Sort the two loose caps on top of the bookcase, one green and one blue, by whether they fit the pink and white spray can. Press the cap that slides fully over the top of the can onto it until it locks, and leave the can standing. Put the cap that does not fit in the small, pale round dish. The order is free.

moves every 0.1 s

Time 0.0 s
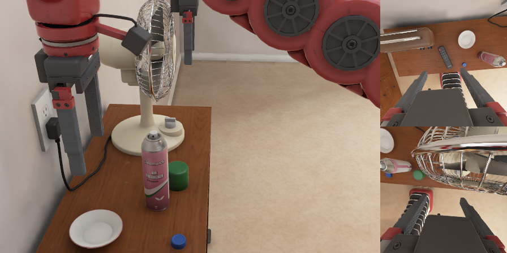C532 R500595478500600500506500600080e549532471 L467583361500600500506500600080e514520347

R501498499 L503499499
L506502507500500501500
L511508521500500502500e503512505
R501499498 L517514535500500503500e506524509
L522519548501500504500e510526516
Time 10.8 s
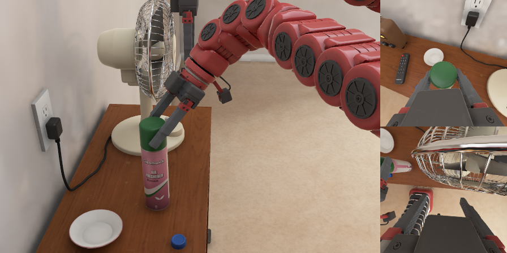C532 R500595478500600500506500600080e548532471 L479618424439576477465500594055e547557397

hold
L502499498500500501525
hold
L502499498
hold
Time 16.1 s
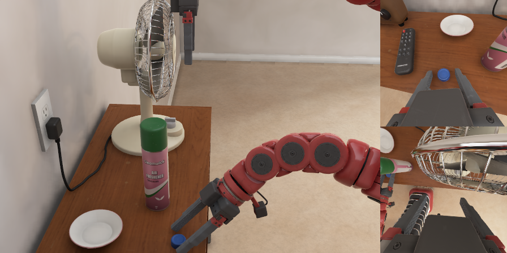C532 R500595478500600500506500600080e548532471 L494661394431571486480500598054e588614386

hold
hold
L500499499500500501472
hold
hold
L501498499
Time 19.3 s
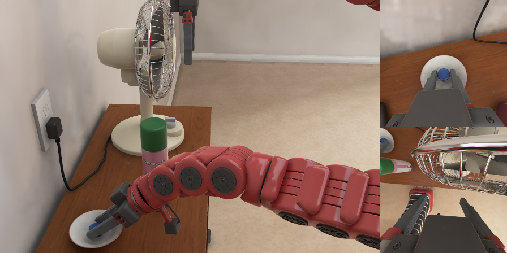C532 R500595478500600500506500600080e549532471 L451658400430569517523499597031e544604366

hold
hold
L502499499
hold
hold
L501499499500500500513
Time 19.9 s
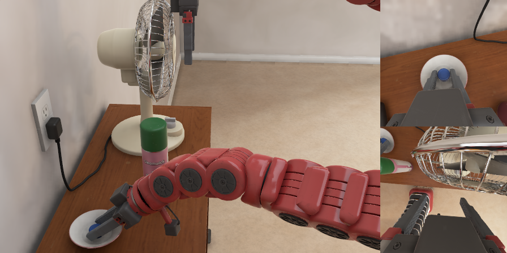C532 R500595478500600500506500600080e548532471 L451659400430569517523499597031e544605366

hold
L501499499
hold
L503493499
L504484498
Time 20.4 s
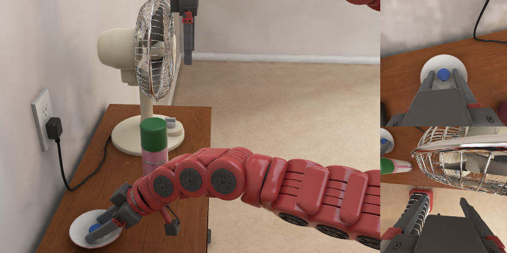C532 R500595478500600500506500600080e548532471 L451659400430569517523499597044e544605366

L511473497
L521465494
L531461492
L538462489
L539467488
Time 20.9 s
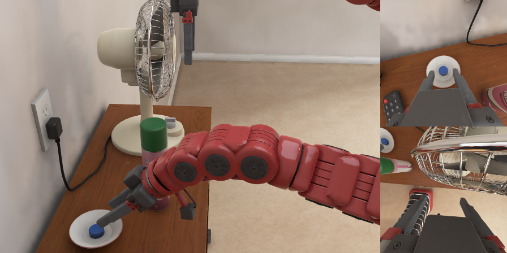C532 R500595478500600500506500600080e548532471 L460645398430569518524499597044e555602372

L534471489
L526480491
L516489494e510508507
L507494497e501512502
Le497512500
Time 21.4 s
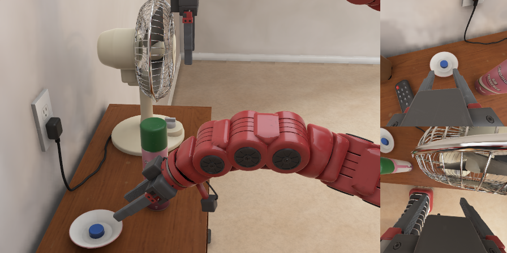C532 R500595478500600500506500600080e548532471 L468639395430569517523499597044e565600378

hold
L502498500
hold
hold
hold
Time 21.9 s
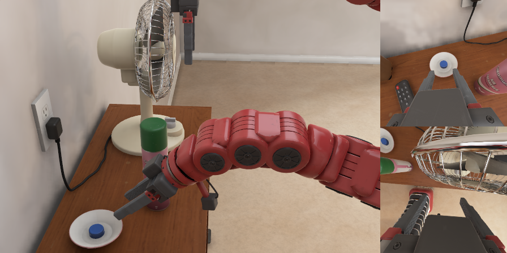C532 R500595478500600500506500600080e548532471 L468639396430569517523499597044e565601378

hold
hold
hold
hold
hold
